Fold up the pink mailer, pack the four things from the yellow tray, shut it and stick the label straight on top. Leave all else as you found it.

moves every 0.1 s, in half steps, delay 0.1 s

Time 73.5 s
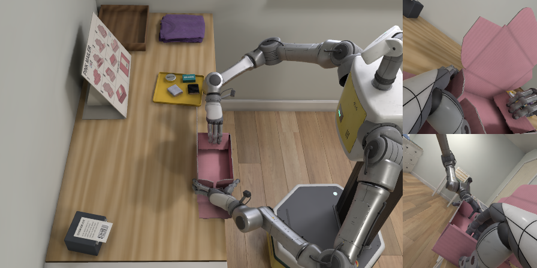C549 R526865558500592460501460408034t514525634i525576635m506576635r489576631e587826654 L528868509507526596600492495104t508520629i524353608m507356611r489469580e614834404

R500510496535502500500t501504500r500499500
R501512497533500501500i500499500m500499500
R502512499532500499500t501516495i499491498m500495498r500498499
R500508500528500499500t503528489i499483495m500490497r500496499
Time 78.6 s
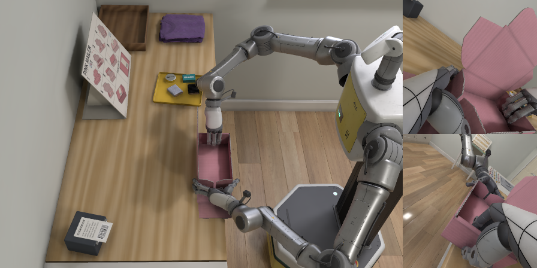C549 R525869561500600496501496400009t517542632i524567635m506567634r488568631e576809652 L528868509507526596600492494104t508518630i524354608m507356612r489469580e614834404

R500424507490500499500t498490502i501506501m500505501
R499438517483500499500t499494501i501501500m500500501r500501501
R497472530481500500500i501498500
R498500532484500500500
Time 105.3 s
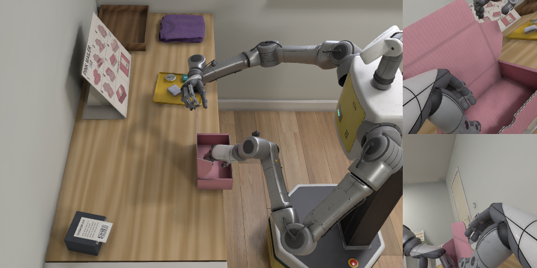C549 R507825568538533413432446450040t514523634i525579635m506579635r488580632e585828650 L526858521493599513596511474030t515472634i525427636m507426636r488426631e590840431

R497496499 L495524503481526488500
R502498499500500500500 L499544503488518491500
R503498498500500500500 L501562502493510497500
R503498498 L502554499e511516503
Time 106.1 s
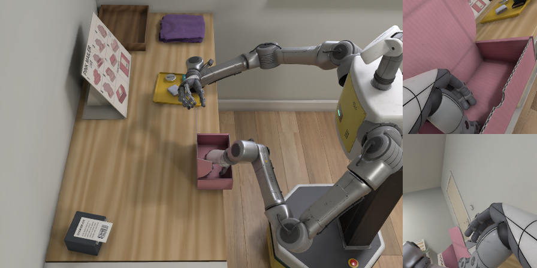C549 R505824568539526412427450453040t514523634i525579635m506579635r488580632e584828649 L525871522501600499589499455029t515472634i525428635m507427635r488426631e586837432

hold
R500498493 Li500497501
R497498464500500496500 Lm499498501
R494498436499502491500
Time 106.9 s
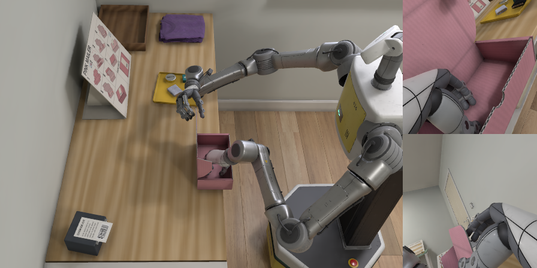C549 R504824552539525412427450453040t514523634i525579635m506579635r488580632e581831642 L525871522501600499589499455029t515472634i525428635m506427635r488426631e586837432

R502494496500502535500 Li500495501
R504494500499500536500
R504494500500500538500
R506496499500500538500
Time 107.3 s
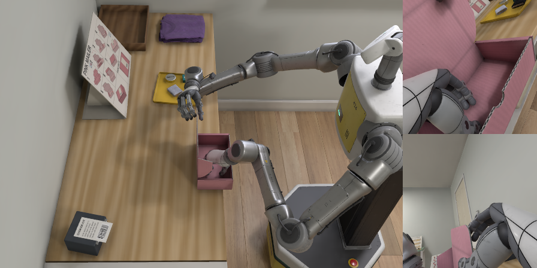C549 R504823551531534411442433454040t514523634i525579635m506579635r488580632e580833639 L525871522501600499589499455029t515472634i525428635m507427635r488426631e586837432

R509496499500500538500 Lm500498501
R512498500499500536500 Li500494502
R512498500499498536500i500499500
R512498500501498537500
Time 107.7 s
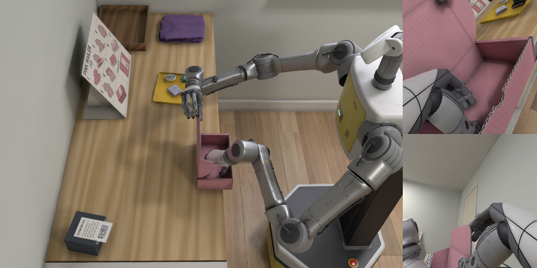C549 R506823551520541411463419455040t514523634i524580635m506579635r488580632e581835638 L525871522501600499589499455029t515472634i525428635m506426635r488426631e586837432

R511500498501500537500i501498500
R512502500500500538500 Li501493501
R512504500500498538500
R512506500500498538500t500499500i502497500
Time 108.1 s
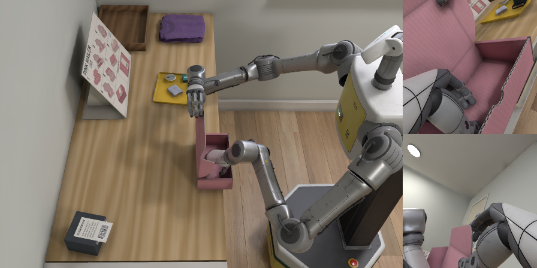C549 R508823551507545411486412455040t514524634i524580635m506579635r488580632e582837637 L525871522501600500589499455030t515472634i525427636m506425636r488426631e586837432

R512508500501498539500
R511510498501498539500i502496500
R511514498501498539500
R511520498501498537500t499496500i501495500
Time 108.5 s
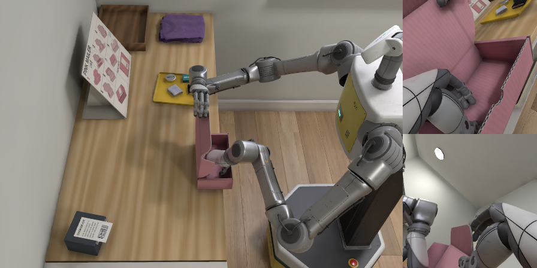C549 R510825551494544411511411455038t515526634i525581636m506579635r488580632e583839637 L525871522501600499589499455031t515472634i525426636m507425636r488426631e586837432

R511528498500498535500t499494500 Lm500501500
R510538497500498531500t499492501
R504546495503498512500i501493499
R500548496504498495500t499495501i500491499
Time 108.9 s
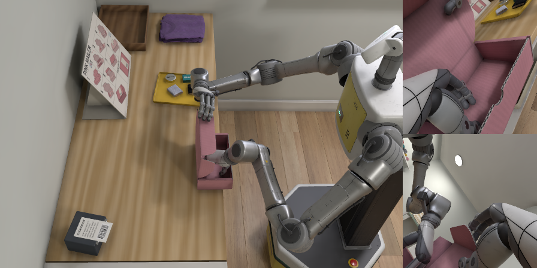C549 R512830551485541410532416456042t514522634i526582636m506579635r488580632e586842635 L525871522501600499589499455031t515472634i525426635m507425635r488426631e586837432

R498532497502500492500t500499500
Rt500502500i499492499 Lm500501500
Ri499492499m500496500 Li501495501
Rt500505500i498494499m500498500r500498499
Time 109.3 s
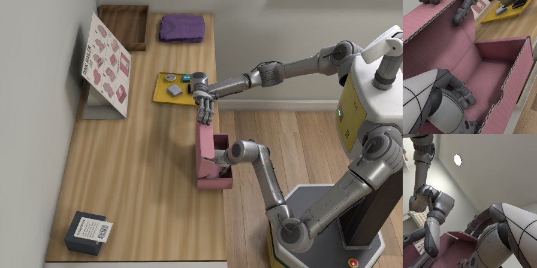C549 R511834551486542410529415456044t514521634i526579636m506582636r488581632e586844634 L525871522501600499589499455031t515472634i525426635m507425635r488426631e586837432

Rt500502500i499497499m500496500 Lm500502500
Ri499498499m500495500
R501504497503500501500i499497499m500494499r501497500
R502490496504500514500e497500495
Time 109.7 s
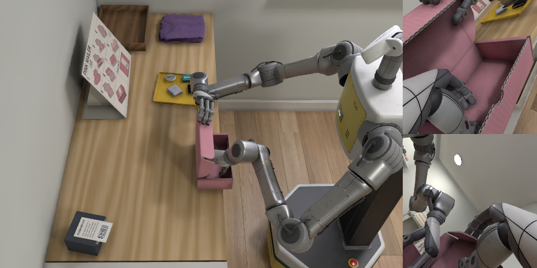C549 R511834551486542410529415456042t514523634i525580636m506582636r488581631e586844634 L525871522501600500589499455030t515472634i525426635m507427635r488426631e586837432

R506474499503500524500i499496499m500493499r501497500e496498500
R506466510500500512500 Li501495501
R506464525500500493500m501500500r500501500
R504468533502500476500i500496500m500503501
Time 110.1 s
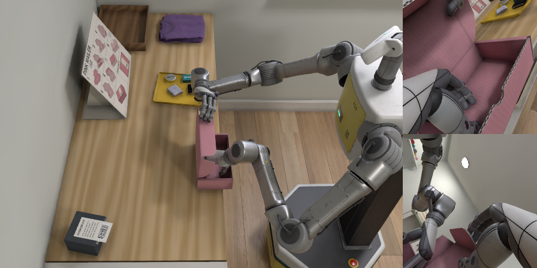C549 R512829553482541411537419455038t514523634i524579635m506575635r489578631e586843635 L525871522501600500589499455030t515472634i525426635m507427635r488426631e586837432

R503474536500498465500 Lt500500499m500499500
R501482537500500462500m500502500
R499492536500500462500i500501500
R499502536500500462500i501503501
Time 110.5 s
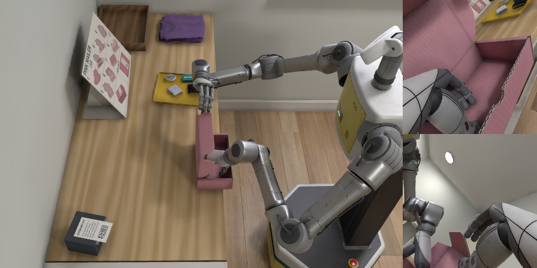C549 R513824561493545411516412454037t514523634i524575635m507579635r489579631e587839642 L525871522501600500589499455030t515472634i525426635m507427635r488426631e586837432

R499510536500500462500i501503500 L503510498t500500501
R497514534500500462500
R496516535500500462500 Lm499499500
R497516537500500462500
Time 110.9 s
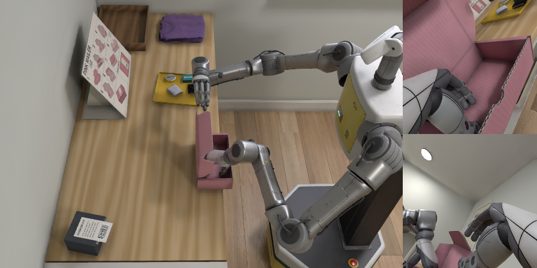C549 R512826569506545411490412454039t514523634i525578635m507579635r489579631e589837646 L525871522501600500589499455030t515472634i525426635m507427635r488426631e586837432

R497514537500500462500
R497514537501500464500
R497514534501500464500 Lm501500500
R498514532501502464500
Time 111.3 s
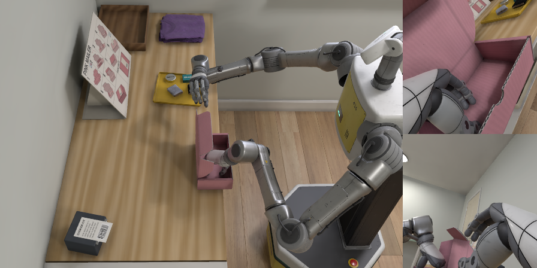C549 R512830577519542411466418454039t514523634i525578635m507579635r489579631e591835650 L525871522501600500589499455030t515472634i525426635m506426635r488426631e586837432

R498514527501506464500
R496514521501508464500 Li500496501
R498516515501512464500
R499518510503514466500
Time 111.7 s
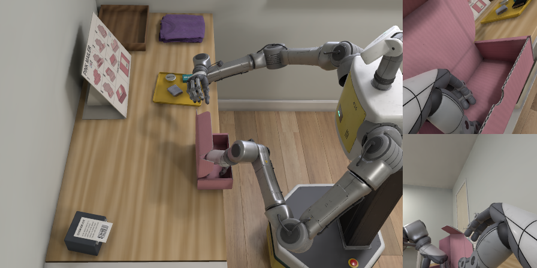C549 R511833583526536410442431456039t514523634i525578635m507579635r489579631e594834654 L525871522501600499589499455030t515472634i525426635m507426635r488426631e586837432

R499518505504516467500
R497518499505520469500
R498518497506520471500 Lt500500499
R499518494506520471500e525500518
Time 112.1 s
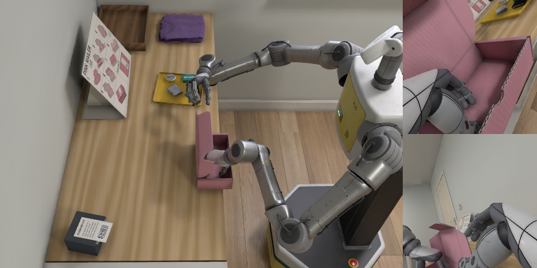C549 R511837584523532408422449463039t514523634i525578635m507579635r489579631e600834659 L525871522501600500589499455030t515472634i525426635m507426635r488426631e586837432

R498518492506522471500e525498518
R497516490506522471500e519490519
R497516490506522471500 Lt500500501i501496502
R497514490506522471500
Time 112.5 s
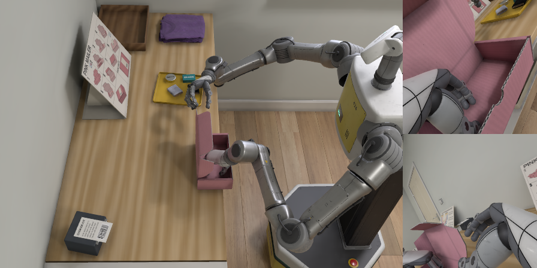C549 R509841582515532406408470475039t514523634i525578635m507579635r489579631e605832664 L525871522501600500589499455030t515472633i525426635m507426635r488426631e586837432

R495516489507522470500
R495514484506522471500
R497512476505522474500e485452518
R511508456505518481500e485456514 Li501495501
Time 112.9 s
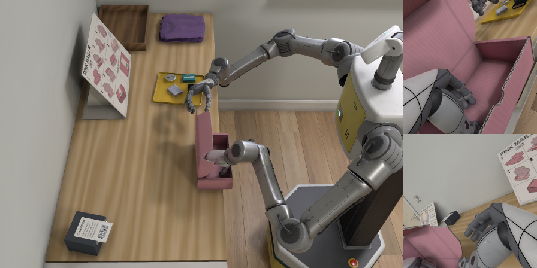C549 R508845580507533406401493490039t514523634i525578635m507579635r489579631e606826669 L525871522501600500589499455030t515472634i525427636m507426635r488426631e586837432

R527502441504516491500e493476507
R545500451501520497500e518502510 Li501495500
R558498469500528500500e542524512
R563498469502534499500e548550499
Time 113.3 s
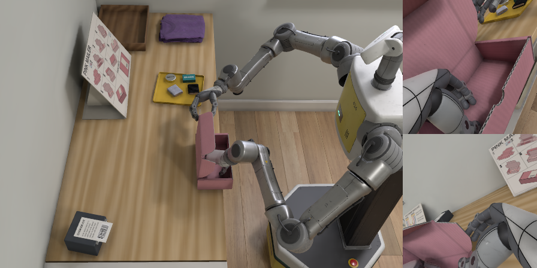C549 R514846570495534406400500505040t514523634i525580635m507579635r489579631e606820672 L525871522501600500589499455030t515472634i525427635m507426635r488426631e586837432

R554496458500536500500i499498500 Li500495501
R544498445500536500500
R532498441499536503500i499497500
R517498440499536503500
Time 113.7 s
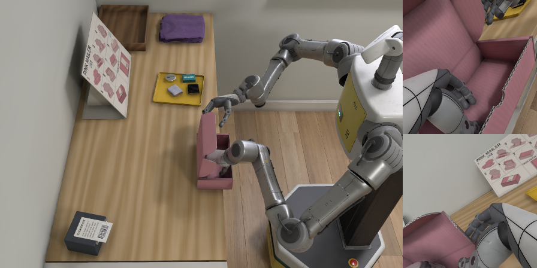C549 R523845562469535411406500533040t514523634i524581635m507579635r489579631e615833669 L525871522501600499589498455030t515472634i525427635m507426635r488426631e586837432

R507498439500536500500i500496500e475582412
R499498440500536500500i500495500e466574401
R489500443501536502500i501495500e465568393 Lm499501501
R480500449501538502500e465562385
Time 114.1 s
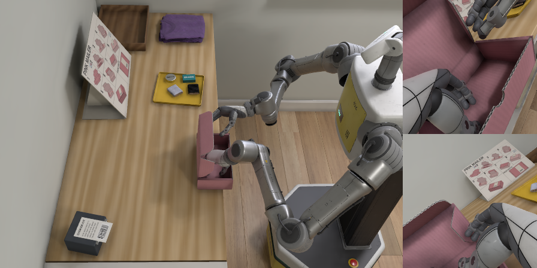C549 R524845551446534423418500558039t514523634i524578636m507579635r489579631e611850652 L525871522501600499589498454030t515472634i525427635m507426635r488426631e586837432

R474500453500538500500e464548384 Lt500500499i499494501
R461500458500536500500e462534387
R453500465500532500500i500501500e462520399
R468500478500520500500
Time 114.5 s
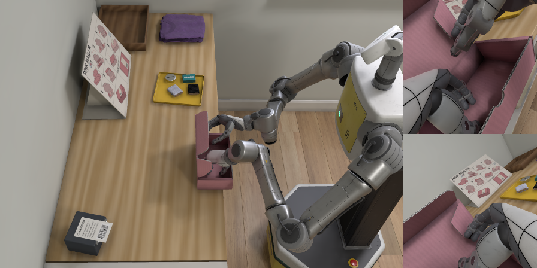C549 R516846543427534441437500578038t514523634i525575636m507579635r489579631e603861628 L525871522501600499589499454030t515472634i524425635m506427635r488426631e586837432

Ri500502500 Li500496501m501499500
Ri500503500 Lt500500501i500497502
hold
Ri500503500 Li501498501
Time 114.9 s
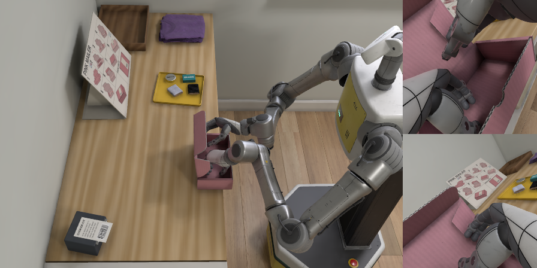C549 R514846541424534445442500581038t514523634i525576635m507579635r489579631e601862620 L525871522501600500589499454031t515472634i524425636m507426635r488426631e586837432

Ri500503500
Ri500503500 Li501498500
Ri500504500
R516496500507500500500t500497499i500507500m500503500r500503500 Li500499501
R544492499520496497500t499493499i501512500m500506500r500506500
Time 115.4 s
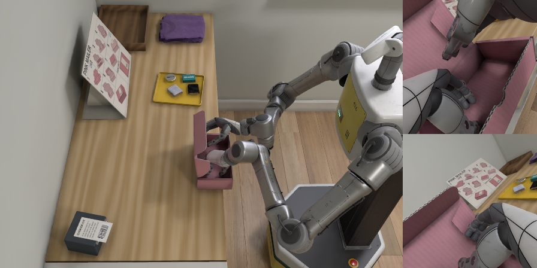C549 R514846541424535445441500581039t514523634i525578635m507579635r489579631e600862620 L525871521501600500589499455031t515472634i525425636m507426635r488426631e586837432

R557490498530494496500t498490500i501515500m500509500r500509500e494494509 Li500500501
R548492499536494494500t498489500i500516500m500511500r500511500e482486504 Li500499500
R535494500538494493500t498489500i500516499m500511500r500511500e478484502
R531494505538494493500t499491500i500513499m500509500r500509500e478482506 Li499500500
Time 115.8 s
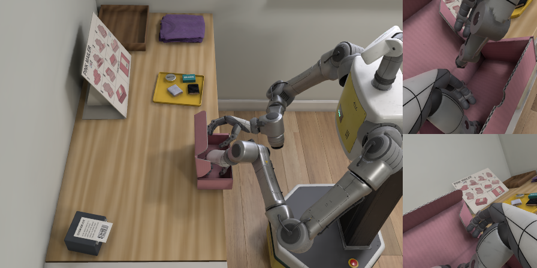C549 R524845541427549452438483577064t512512634i525596635m507590635r489590631e599861621 L525871522501600500589499455031t515472634i525425636m507426635r488426631e586837432

R529492520539488495500e481474530 L504506502499492498500
R525490541541478494500i500503500e485462568 L502498511499476498500
R522488559541470491500i500496501e491446597 L500492519498466501500
R520486567541468491500i500492501e498432609 L499486526499464503500i501500500
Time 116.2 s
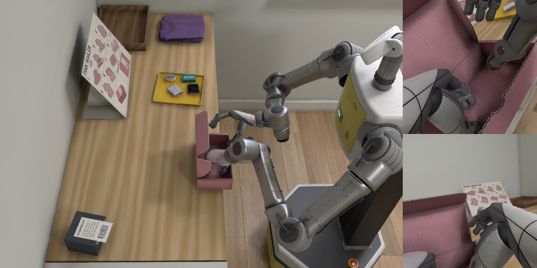C549 R530844548435565461429465561080t511505634i525606634m507597635r489597631e596856628 L525871523501600500594499465030t515472634i524426636m507426635r488426631e586838434

R517484570540468492500i500492501e505422612 L497486530499464503500
R511488568539468490500i500494501e507410611 L494490532498464501500
R501492567538468486500 L487496532500466500500
R491496566539468483500i500499500 L478498525500472500500
